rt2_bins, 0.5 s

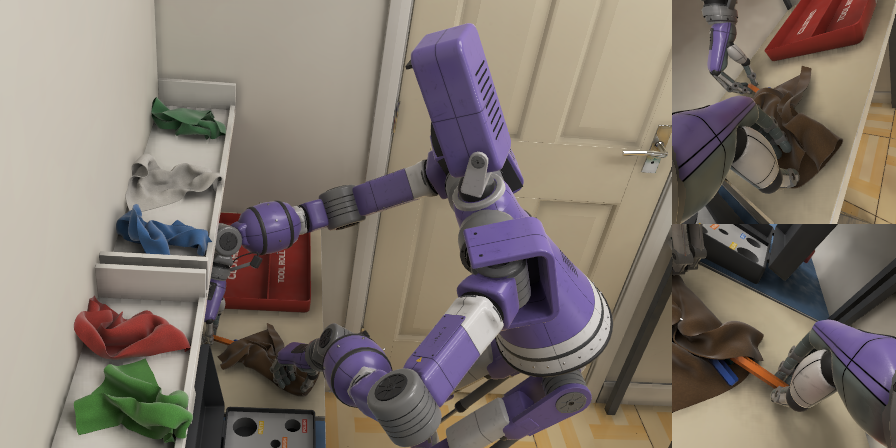R 616 -17 26, 0 0 -100, 30 95 0, 7, tips 15 34 125, 21 57 126, 4 57 126, -13 50 121. L 417 108 28, 1 0 -100, -77 64 0, 23, tips 15 -28 124, 21 -66 125, 4 -66 125, -12 -66 122. Base. Camera 472 1266 1305, -7 -80 -59, -100 1 9

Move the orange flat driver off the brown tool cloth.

0 130 127 128 128 128 128 255 128 128 128 128 128 128 128 128 128 128 128 128 128 128 128 128 128 128 193 128 128 128 128 128 128 128 128 128 128 128 128 128 128 128
